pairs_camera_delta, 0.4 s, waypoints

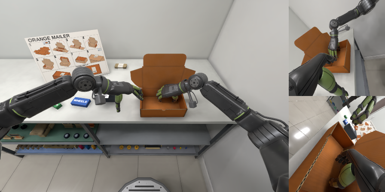R 129 25 678, 3 44 90, -99 -9 7, 59, tips 14 9 124, 21 83 126, 4 84 125, -13 85 122, -27 87 109. L -64 35 534, 18 67 72, -86 47 -21, 96, tips 15 13 122, 21 -104 125, 4 -107 125, -13 -108 121, -28 -104 102. Base. Head 0 47. Camera 1337, 0 -68 -73

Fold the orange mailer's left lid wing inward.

R: position x=+0 y=+11 z=-12 rotation rx=-8.2 ry=+6.2 rz=+10.1 thumb thumb_x=+0 thumb_y=+0 thumb_z=+0 index index_x=+0 index_y=-1 index_z=-1 middle middle_x=+0 middle_y=-1 middle_z=+0 ring ring_x=+0 ring_y=-1 ring_z=+0 little little_x=+0 little_y=+0 little_z=+1 | L: position x=-10 y=-5 z=+3 rotation rx=-2.9 ry=-6.7 rz=-14.2 thumb thumb_x=+0 thumb_y=+0 thumb_z=+0 index index_x=+0 index_y=-3 index_z=-1 middle middle_x=+0 middle_y=+0 middle_z=+0 ring ring_x=+0 ring_y=+0 ring_z=+0 little little_x=-1 little_y=-2 little_z=-1 | base forward=+0 left=+0 turn_left=+0.0
